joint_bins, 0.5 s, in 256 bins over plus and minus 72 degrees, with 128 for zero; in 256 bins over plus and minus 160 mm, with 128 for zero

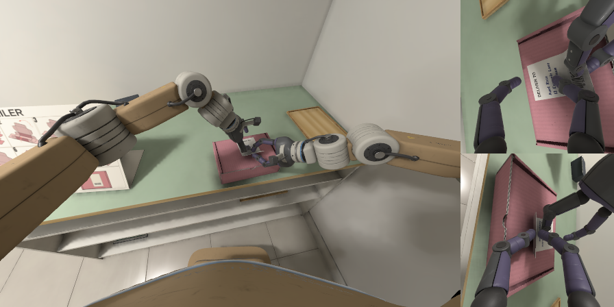R joints 72 50 -87 121 -28 -24 110, 442 -103 104, 50 63 -59, 66 16 73, 2, tips 0 -10 146, 0 8 146. L joints 80 -4 -72 63 -65 -24 140, 510 -80 104, 36 -44 -82, -92 -3 -39, 52, tips 0 33 146, 0 -36 147. Torso joints 460. Base. Head -2 51. Camera 99 -4 524, 63 -2 -78, -3 -100 0

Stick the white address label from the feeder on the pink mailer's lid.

126 134 128 139 129 123 128 39 128 120 127 128 132 128 128 128 128 129 128 128 128 132 128 130 128 128 128 128 128 128 128 128 128 128
